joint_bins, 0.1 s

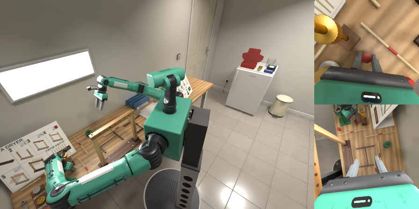R joints 82 23 -56 93 85 -96 -3, 626 -22 1205, 14 41 -90, 94 -34 -1, 50. L joints 82 49 -101 76 105 -61 121, 679 335 883, 6 -30 -95, -99 -17 -1, 29. Torso joints 686. Base. Camera -123 635 1865, 30 -75 -59, -93 -36 -2

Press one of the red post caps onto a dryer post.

127 128 128 128 127 129 128 116 133 129 129 128 130 119 123 0 130 128 128 128
